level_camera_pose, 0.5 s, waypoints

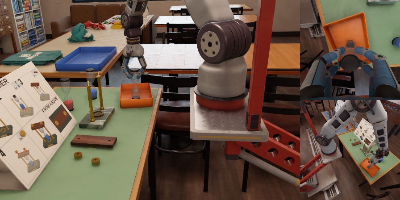R -84 431 1324, 0 100 0, -98 0 18, 22, tips 19 -18 146, 18 20 146, -18 20 146, -18 -18 146. Base. Camera 1337, -1 39 92, 100 3 0
R479608581500600500402500518022t500500500i500500500m500500500r500500500 B500500500

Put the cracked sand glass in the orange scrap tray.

R479608581500600500402500518028t500498499i500503500m500503500r500498500
